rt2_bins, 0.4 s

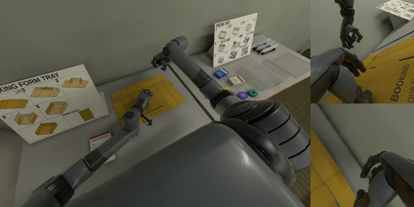R 626 -340 106, 0 -1 -100, 92 38 0, 14, tips 17 25 108, 26 67 109, 6 44 75, -13 40 67. L 478 -181 28, 40 -40 -82, -58 59 -57, 45, tips 18 -20 119, 27 -80 125, 6 -81 125, -16 -81 121. Base. Head -28 58. Camera 106 -31 618, 47 -25 -85, -47 -88 0

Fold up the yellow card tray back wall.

0 136 163 115 128 134 118 219 128 128 128 128 128 128 128 128 128 128 128 128 128 128 128 128 128 128 85 128 128 128 128 128 128 128 128 128 128 128 128 128 128 128 128 128
